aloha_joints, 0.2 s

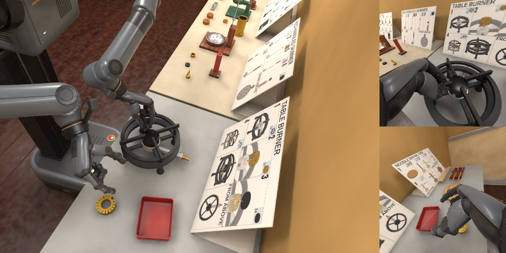R joints -14 95 0 132 -151 74 -18, 483 -397 951, 75 9 -66, 2 -99 -11, 46, tips 17 3 124, 27 88 125, 6 44 75, -13 40 67. L joints 82 12 -84 89 -142 91 -29, 483 -163 880, 32 -37 -87, -73 -68 3, 0, tips 16 -39 123, 24 -56 125, 6 -55 124, -13 -41 59. Torso joints 645. Camera 675 -657 1571, -5 61 -79, 96 24 12
[1.438, 0.201, -1.473, 1.554, -2.479, 1.593, -0.499, 0.00, 0.016, -0.039, 0.123, 0.024, -0.056, 0.125, 0.006, -0.055, 0.124, -0.013, -0.041, 0.059, -0.240, 1.655, 0.000, 2.298, -2.628, 1.292, -0.306, 0.48, 0.017, 0.003, 0.124, 0.027, 0.088, 0.125, 0.006, 0.044, 0.075, -0.013, 0.040, 0.067, 0.645]

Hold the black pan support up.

[1.436, 0.231, -1.460, 1.597, -2.484, 1.578, -0.469, 0.00, 0.022, -0.070, 0.106, 0.022, -0.036, 0.116, 0.006, -0.040, 0.116, -0.013, -0.042, 0.057, -0.249, 1.663, 0.008, 2.302, -2.626, 1.290, -0.299, 0.48, 0.017, 0.004, 0.124, 0.027, 0.089, 0.125, 0.006, 0.044, 0.075, -0.013, 0.040, 0.067, 0.645]
